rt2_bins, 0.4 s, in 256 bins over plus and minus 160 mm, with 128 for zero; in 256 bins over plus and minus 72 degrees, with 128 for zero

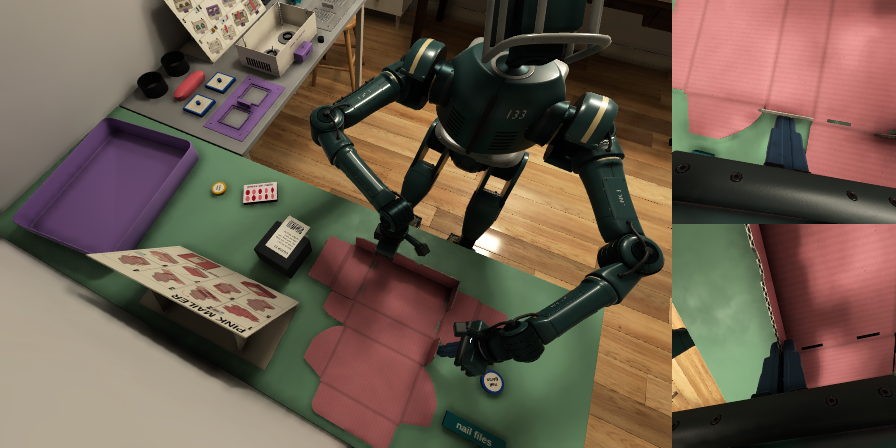R 472 -58 840, 0 3 -100, 100 9 0, 3. L 636 174 841, 26 -45 -85, -96 -7 -25, 0. Base. Camera 849 40 1720, -38 -28 -88, -53 85 -4

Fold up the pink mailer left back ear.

0 113 126 124 131 93 128 255 131 94 116 150 123 134 254 128 128 128
